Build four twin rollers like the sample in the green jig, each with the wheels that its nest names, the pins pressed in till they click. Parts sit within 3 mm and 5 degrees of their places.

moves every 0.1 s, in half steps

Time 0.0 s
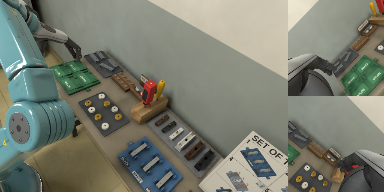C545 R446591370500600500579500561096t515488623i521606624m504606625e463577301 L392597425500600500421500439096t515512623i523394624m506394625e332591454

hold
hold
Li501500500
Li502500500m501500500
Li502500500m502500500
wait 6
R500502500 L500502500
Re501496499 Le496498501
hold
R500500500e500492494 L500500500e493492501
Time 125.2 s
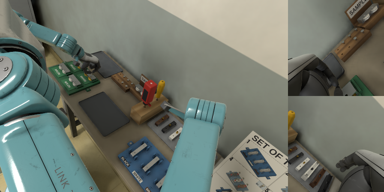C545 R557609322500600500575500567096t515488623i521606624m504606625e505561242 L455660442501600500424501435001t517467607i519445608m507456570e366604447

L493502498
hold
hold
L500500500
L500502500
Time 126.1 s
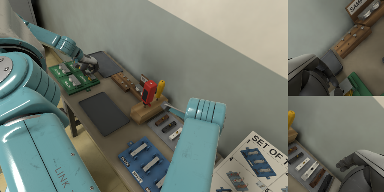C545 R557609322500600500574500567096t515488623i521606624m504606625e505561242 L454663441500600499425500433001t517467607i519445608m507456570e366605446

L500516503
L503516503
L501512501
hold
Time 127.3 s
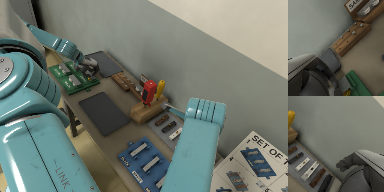C545 R557609322500600500574500567096t515488623i521606624m504606625e505561242 L455665441500600501426501433003t517468607i519443608m507456570e366606446

L499498499t500506500i499493500m500500501
L500496500t500505500i499492500m500500502
L504492504t500502499m500500503
L509490510
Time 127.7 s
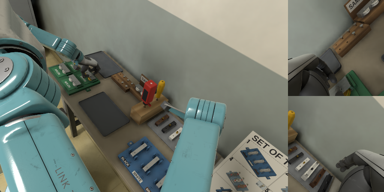C545 R557609322500600500575500567096t515488623i521606624m504606625e505561242 L455664441500600501426500433012t517473607i518435608m507456572e366606446

L512494516
L514500519t500499500m500500501
L509510513
L504522504
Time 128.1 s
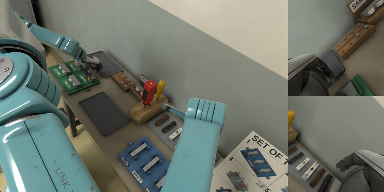C545 R557609322500600500575500567096t515488623i521606624m504606625e505561242 L457664445500600501426500433012t517472606i518434608m507456574e368606447

L500532500
L499536499
L496530498
L497522500t502502503
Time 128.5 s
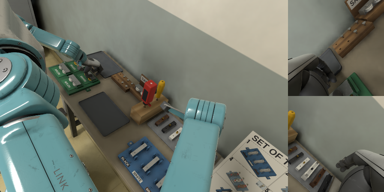C545 R557609322500600500574500567096t515488623i521606624m504606625e505561242 L458668445500600500426500433010t516470603i518434608m507456574e369607445

hold
Lt502504505
hold
Lt503504506
L497510500t503505506
L497494500
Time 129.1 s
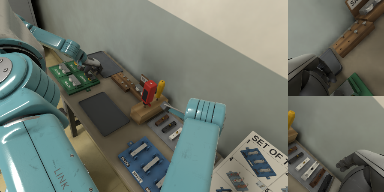C545 R557609322500600500574500567096t515488623i521606624m504606625e505561242 L458667445500600500426500433010t517471606i518434608m507456574e369607446

L496480498t503505506e497488508
L497470497
L522472504t499499499
L557488510t498497497
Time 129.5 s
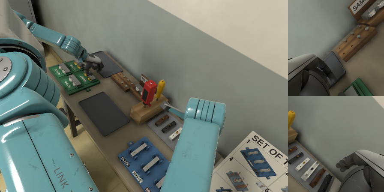C545 R557608322500600500575500567096t515488623i521606624m504606625e505561242 L460662445500600501426500433014t519474609i518434608m507456574e370605447

L597498518t498497497
L626502521t499498498
L638500522e629502482
L635500522t500500499e627490477
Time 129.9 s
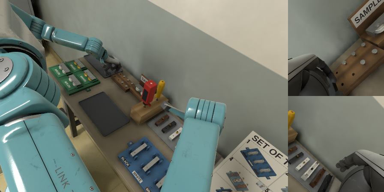C545 R557609322500600500575500567096t515488623i521606624m504606625e505561242 L486663450499600500426500433011t517472607i518434608m507456574e392608444

L608502519e603486475
L574502514
L539502508
hold
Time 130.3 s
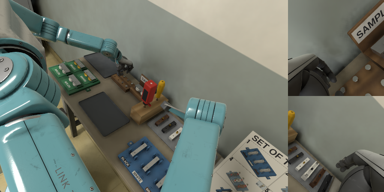C545 R557609322500600500575500567096t515488623i521606624m504606625e505561242 L500663452499600500426500433012t517472606i518434608m507456574e409605440

L503500500
hold
L500500500
L500504500t500497500i500504500
L499520501t500495500i500505500
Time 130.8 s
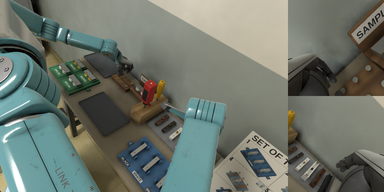C545 R557609322500600500574500567096t515488623i521606624m504606625e505561242 L500664452500600500426500433009t517471606i518436608m507456574e409605440

L500530500499500499500i500505500
L500522500i501505500
L500508500t500498500i501505500
Lt500498500i500505500
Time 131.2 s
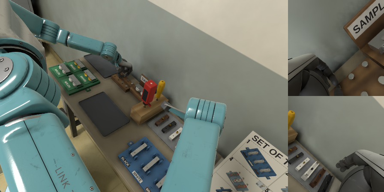C545 R557609322500600500574500567096t515488623i521606624m504606625e505561242 L500668452500600500426500433002t517467606i519443608m507456574e409606438

Lt500497500i500505500
Lt500497500i500505500
Lt500500499i500502499
Lm500500498
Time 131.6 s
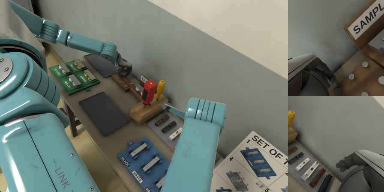C545 R557609322500600500575500567096t515488623i521606624m504606625e505561242 L500667452501600500426500433001t517466607i519445609m507456574e409606438

L500498500
L500492500i500500499m500500497
L500482500
L500474500
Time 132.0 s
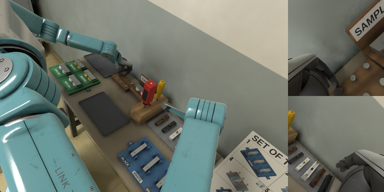C545 R557609322500600500574500567096t515488623i521606624m504606625e505561242 L500665452501600500426500433001t517467606i519445608m507456571e409606439

L486472499
L460476498
L428484497
L400492496t501500500e405504531
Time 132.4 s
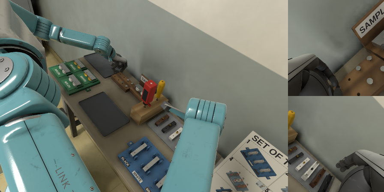C545 R557609322500600500574500567096t515488623i521606624m504606625e505561242 L490660452501600500426501433001t517466606i519445608m507456571e400606443

L384500493e391498531
L379502493e387492526
L381502493
L387502494
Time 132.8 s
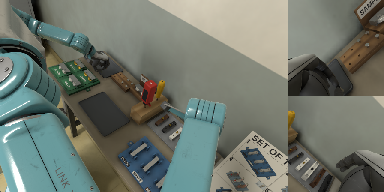C545 R557609322500600500574500567096t515488623i521606624m504606625e505561242 L465660450501600500426501433001t518467606i519445608m507456571e377605448

L401502494
L418502495
L441502497
L463502498
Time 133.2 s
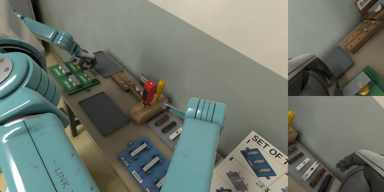C545 R557609322500600500574500567096t515488623i521606624m504606625e505561242 L449661449501600500426501433001t518467606i519445608m507456571e360600449

L482502500t499500499
L493500501
hold
Lt500499500
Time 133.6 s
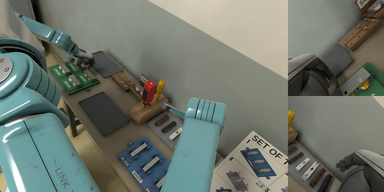C545 R557609322500600500575500567096t515488623i521606624m504606625e505561242 L447661449501600500426501433001t517467606i519445608m507456571e358599449

Li500501500
L500502500
L501508499
L501514499
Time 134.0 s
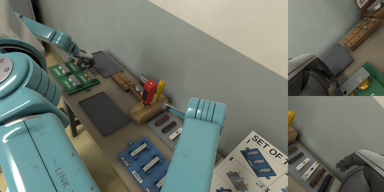C545 R557609322500600500574500567096t515488623i521606624m504606625e505561242 L448662449501600500426500433001t517466606i519444608m507456571e358599449

L501516499
L500514500
L499516499
L497516497
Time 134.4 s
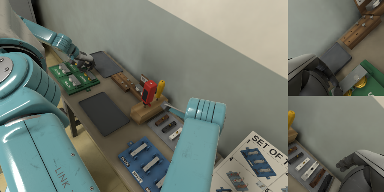C545 R557609322500600500574500567096t515488623i521606624m504606625e505561242 L448665449501600500426501433001t517466606i519444608m507456571e358601448

hold
hold
hold
L500504500i500501500
L500502500i500500501
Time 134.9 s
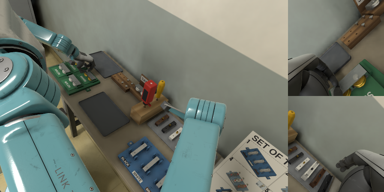C545 R557609322500600500574500567096t515488623i521606624m504606625e505561242 L448665449501600500426501433001t517466606i519444608m507456571e358601448

L500500500t500501500i500499500
Lt500502501i500498500
Lt500503500i500497500
L499500499t500505500i499494500m500500501
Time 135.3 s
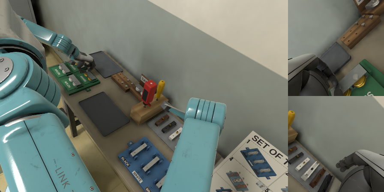C545 R557609322500600500574500567096t515488623i521606624m504606625e505561242 L448665449501600500426500433004t517468606i519442608m507456571e358601448

L499498499t500506501i499492500m500500502
L500496500t500503500m500500503
L504492504
L508492509t500499500
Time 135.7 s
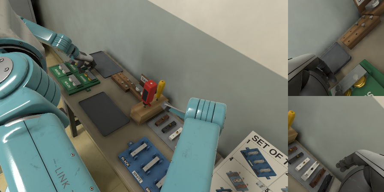C545 R557609322500600500574500567096t515488623i521606624m504606625e505561242 L448664449501600500426500433012t517473606i518435608m507456573e359601448

L512494516m499500501e514494509
L513500518
L509512513
L503524503
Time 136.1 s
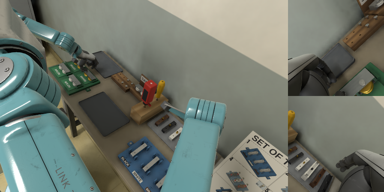C545 R557609322500600500574500567096t515488623i521606624m504606625e505561242 L450664452501600500426500433012t517472606i518434608m506456574e361600449

L500532500
L499538499
L499532499
hold
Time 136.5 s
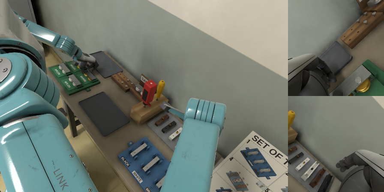C545 R557608322500600500574500567096t515488623i521606624m504606625e505561242 L450668452501600500426501433010t516470604i518434608m506456574e361602448

Lt503502504
Lt503503505
hold
L500512500t504504505
L500496500t504504505
L499482499t504504505
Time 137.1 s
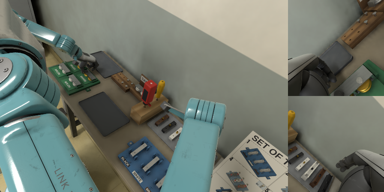C545 R557609322500600500575500567096t515488623i521606624m504606625e505561242 L450667453500600500426500433011t518472606i518434608m506456574e361601449

L500470497
L514472495501502501500t499500499
L543486488500508500500t498498498
L576498480500516500500t498498498
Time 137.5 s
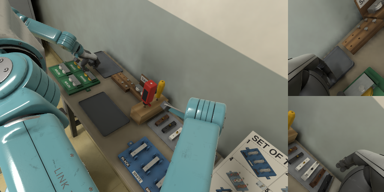C545 R557608322500600500575500567096t515488623i521606624m504606625e505561242 L454662451500600500424500435013t519474608i518434608m506456574e364602449

L605502470500524500500e591520497
L621500464500528500500t499499499
L627500465500530500500
L622502466500530500500
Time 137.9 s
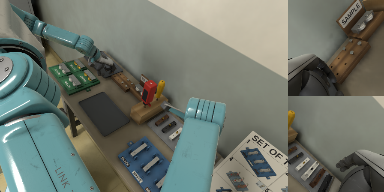C545 R557609322500600500575500567096t515488623i521606624m504606625e505561242 L478663444499600500413499451012t517472607i518434608m506456574e385605447

L612500469501528499500
L589502474500526497500
L560502484500520497500
L533502492500514500500
